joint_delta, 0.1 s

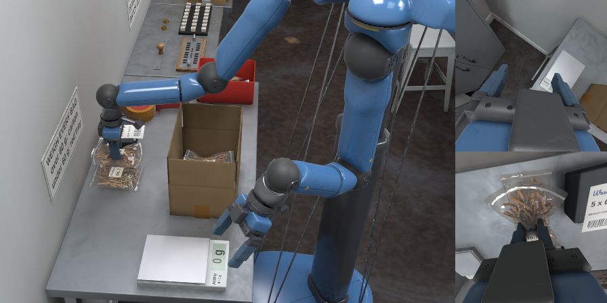R joints 14 26 63 0 -89 8, 575 -336 916, 0 0 -100, -37 -93 0, 27. L joints 21 -11 136 11 -92 -16, 441 304 1102, 57 1 -82, 1 -100 0, 94. Torso joints 829. Base. Camera 773 1099 2112, -29 -71 -64, -93 36 2

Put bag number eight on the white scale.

R499492534500475500499 L501499501501500499501 B500500500
